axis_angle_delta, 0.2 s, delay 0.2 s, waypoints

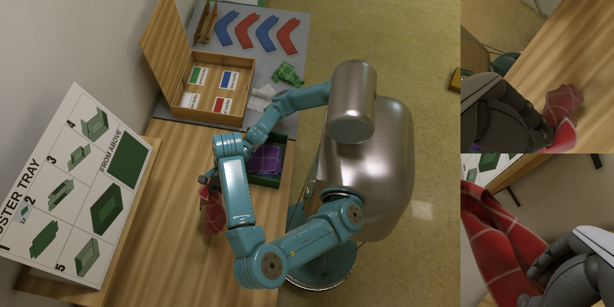R 426 168 204, -23 92 -31, 97 24 0, 23, tips 16 30 123, 21 65 125, 4 70 124. L 445 228 352, 64 -6 -77, 77 -7 64, 0, tips 16 -42 123, 22 -48 125, 6 -43 123. Base. Camera 283 638 1256, 13 -50 -85, -97 -25 0

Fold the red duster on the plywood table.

right position: -0.8 2.9 -1.2; rotation: -0.65 -0.18 -0.73 0.9; gripper: 2.9; thumb: 0.0 -0.5 0.1; index: 0.0 0.4 0.0; middle: 0.0 -0.1 0.0
left position: 0.1 0.0 0.0; rotation: 0.54 -0.29 0.79 0.5; gripper: 0.1; thumb: 0.3 -2.6 -1.3; index: -0.3 1.9 -0.9; middle: -0.1 0.5 -0.3
base: 0.0 0.0 0.0
